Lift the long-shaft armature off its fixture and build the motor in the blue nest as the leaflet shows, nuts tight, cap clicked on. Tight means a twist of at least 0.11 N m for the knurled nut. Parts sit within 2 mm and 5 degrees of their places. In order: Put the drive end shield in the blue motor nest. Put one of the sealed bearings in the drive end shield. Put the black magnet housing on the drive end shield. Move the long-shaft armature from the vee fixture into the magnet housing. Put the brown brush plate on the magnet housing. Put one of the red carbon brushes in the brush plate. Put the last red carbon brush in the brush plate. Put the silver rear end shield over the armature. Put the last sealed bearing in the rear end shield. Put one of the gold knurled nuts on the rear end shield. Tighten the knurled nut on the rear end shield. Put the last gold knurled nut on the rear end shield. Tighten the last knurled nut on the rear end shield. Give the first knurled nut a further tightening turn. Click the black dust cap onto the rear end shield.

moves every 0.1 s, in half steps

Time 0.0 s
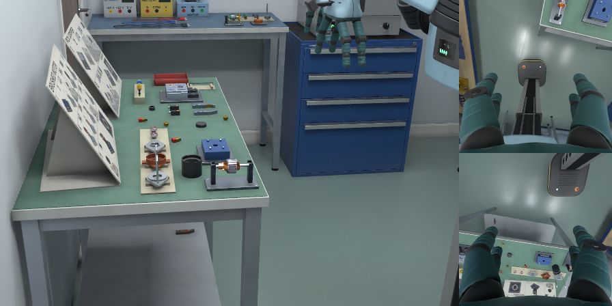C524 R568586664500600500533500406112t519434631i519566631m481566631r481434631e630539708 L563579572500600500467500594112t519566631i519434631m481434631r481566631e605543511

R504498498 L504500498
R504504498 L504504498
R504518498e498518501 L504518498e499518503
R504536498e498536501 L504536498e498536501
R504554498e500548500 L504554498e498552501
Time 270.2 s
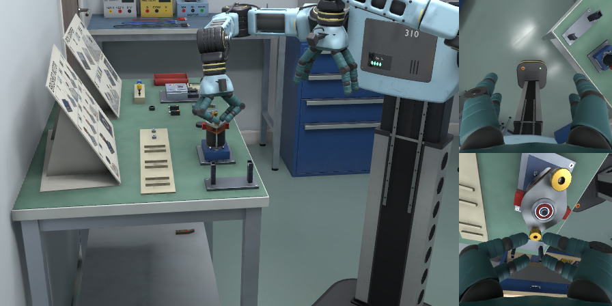C524 R496637610511597477590500543017t518484609i519516609m481516609r481484609e508585698 L557596576500600500420500560112t519566631i519434631m481434631r481566631e626560548

Ri500495500m500495500r500505500
Rt500505500i500495500m500495500r500505500
Rt501500500i500500501m500495500r500505500
Rt500499500i500501500m500495500r500505500
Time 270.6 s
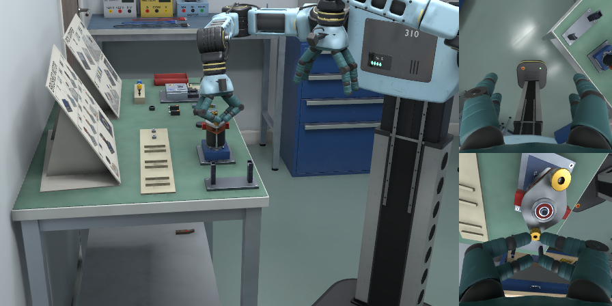C524 R496637610511597477590500543010t519487609i519513610m481510609r481490609e508585698 L557596576500600500420500560112t519566631i519434631m481434631r481566631e626560548

R504500500m500495500r500505500
Rm500495500r500505500
Rt500502498i500496498m500498498r500502498
Rt500503498i500495497m500498497r500502497
Rt500504498i500495497m500497497r500503497
R503500501i500496498
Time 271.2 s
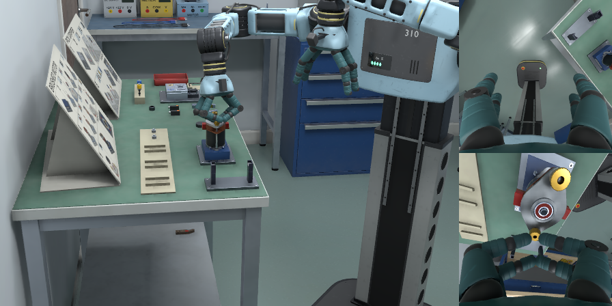C524 R496637610511597477590500543006t518488608i519511607m481506608r481494608e508585698 L557596576500600500420500560112t519566631i519434631m481434631r481566631e626560548

R503504501m500498499r500502499
R502506499i500498500
R504508498
R501510497500510500500
R499510498500526500500
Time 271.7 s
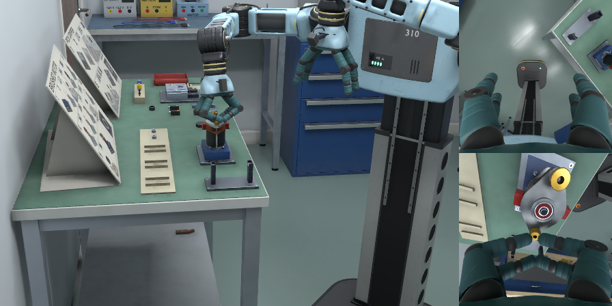C524 R496637610511597477591500542006t518489608i519511607m481506608r481494608e508585698 L558596576500600500420500560112t519566631i519434631m481434631r481566631e626560548

R497508497500542500500
R494508496499554498500
R494508496497560499500
R493508499497562499500
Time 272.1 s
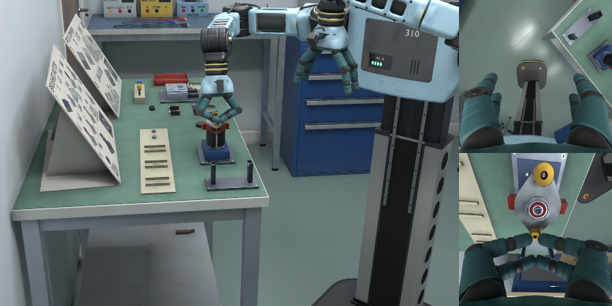C524 R495637610505597475598500519006t518489607i519511606m481506608r481494608e508585699 L558596576500600500420500560112t519566631i519434631m481434631r481566631e626560548

R493508499498564501500
R492508501500564500500
R494508500500558500500
R496508502497544499500
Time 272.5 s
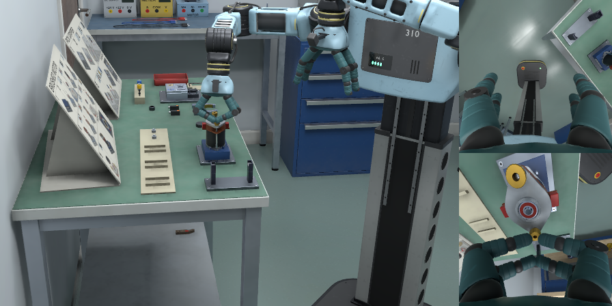C524 R493637610496597475599500486006t518489607i519511607m481506608r481494608e508585699 L558596576500600500420500560112t519566631i519434631m481434631r481566631e626560548

R498508501497530499500
hold
hold
hold
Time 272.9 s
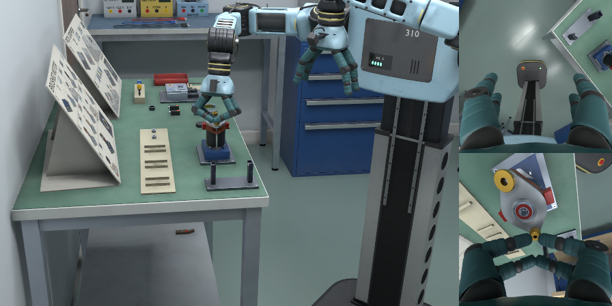C524 R493637610494597475597500474006t518489607i519511607m481506608r481494608e508585699 L558596576500600500420500560112t519566631i519434631m481434631r481566631e626560548

hold
hold
R500508500498514501500
R498508501498526501500
R498508501498526501500
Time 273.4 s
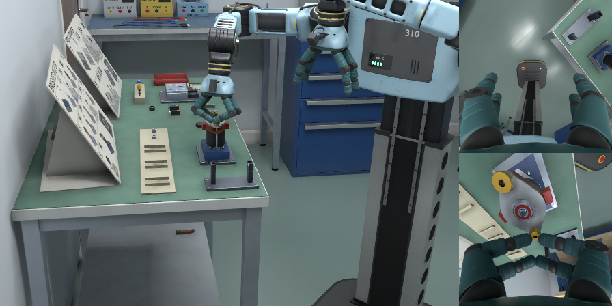C524 R492637610492597476595500469006t518489607i519511607m481506608r481494608e508585699 L558596576500600500420500560112t519566631i519434631m481434631r481566631e626560548

hold
hold
R502508499
hold
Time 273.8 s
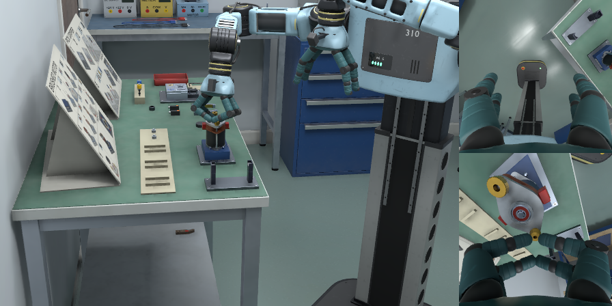C524 R492637610490597476593500462006t518489607i519511607m481506608r481494608e508585699 L558596576500600500420500560112t519566631i519434631m481434631r481566631e626560548

hold
R502506499t500501500i500499500m500499499r500501499
R502502499t500499500i500499500m500501500r500501500
R502494499t500498500i500502500m500502500r500498500
R502488499t500496500i500505500m500504500r500495500
R502480499t500491501i500510501m500511500r500488500
